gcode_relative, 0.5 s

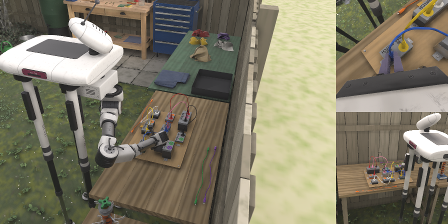R 409 50 865, -61 35 -71, 49 87 0, 11. Base. Camera 868 -1113 1984, -21 79 -57, 96 29 4

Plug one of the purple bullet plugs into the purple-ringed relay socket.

G91 G1 X1.5 Y-0.9 Z1.9 A0.0 B0.0 C0.0 S30.5
